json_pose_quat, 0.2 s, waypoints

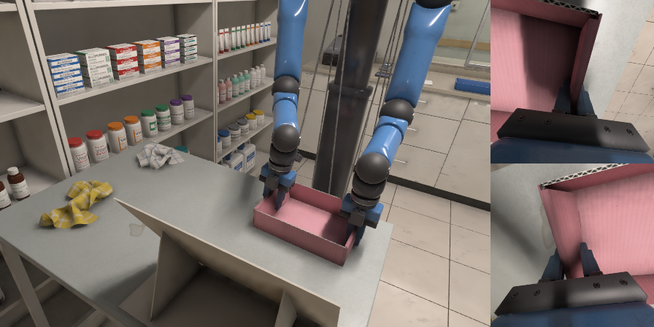R 505 -41 853, 0 -9 -100, 5 100 -9, 32. L 517 212 842, 0 1 -100, 4 100 1, 13. Base. Camera 1242 256 1439, -76 -41 -50, -50 87 4
{"right": {"position": [0.505, -0.041, 0.853], "rotation": [0.000, 0.023, 0.999, -0.043], "gripper": 0.032}, "left": {"position": [0.517, 0.212, 0.842], "rotation": [0.001, -0.020, -1.000, -0.004], "gripper": 0.013}, "base": [0.000, 0.000, 0.000]}

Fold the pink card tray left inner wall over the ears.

{"right": {"position": [0.504, -0.047, 0.848], "rotation": [-0.003, 0.027, 0.997, -0.079], "gripper": 0.027}, "left": {"position": [0.517, 0.212, 0.840], "rotation": [0.001, -0.019, -1.000, -0.005], "gripper": 0.000}}
